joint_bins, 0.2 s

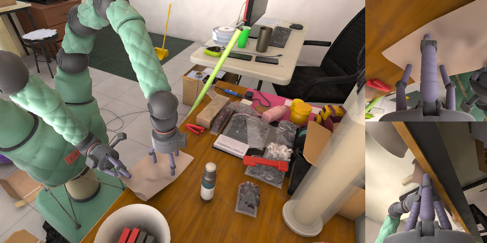R joints -23 21 74 93 30 -97 74, 494 -43 4, 99 -11 -6, -6 0 -100, 5. L joints -13 32 27 76 -26 53 24, 571 69 9, 0 2 -100, -12 -99 -2, 79. Torso joints 42. Camera 846 -292 582, -39 65 -65, 85 52 0

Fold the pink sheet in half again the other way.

128 128 128 128 128 128 128 1 128 128 128 128 128 128 128 198 128
